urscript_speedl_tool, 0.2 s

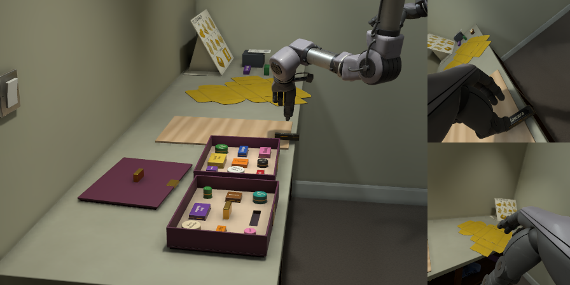R 595 342 2151, -56 82 6, -43 -36 83, 96, tips 15 -12 123, 26 105 124, 5 106 125, -16 106 122, -40 102 103. L 244 581 1923, 0 100 0, -17 0 -99, 30, tips 15 -25 124, 22 -69 126, 5 -70 125, -11 -40 66, -27 -38 59. Base. Camera 676, 0 33 94, 100 0 0

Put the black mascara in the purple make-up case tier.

speedl(in_tool([0.000, 0.000, 0.000, 0.00, 0.00, 0.00]), a=5) # right
rq_move(0) # right
set_thumb([0.000, 0.000, 0.000]) # right
set_index([0.000, 0.000, 0.000]) # right
set_middle([0.000, 0.000, 0.000]) # right
set_ring([0.000, 0.000, 0.000]) # right
set_little([0.000, 0.000, 0.000]) # right
speedl(in_tool([0.000, -0.001, 0.059, 0.00, 0.00, 0.00]), a=5) # left
rq_move(175) # left
set_thumb([0.000, 0.000, 0.000]) # left
set_index([0.000, 0.000, 0.000]) # left
set_middle([0.000, 0.000, 0.000]) # left
set_ring([0.000, 0.000, 0.000]) # left
set_little([0.000, 0.000, 0.000]) # left
set_base([0.000, 0.000, 0.00])
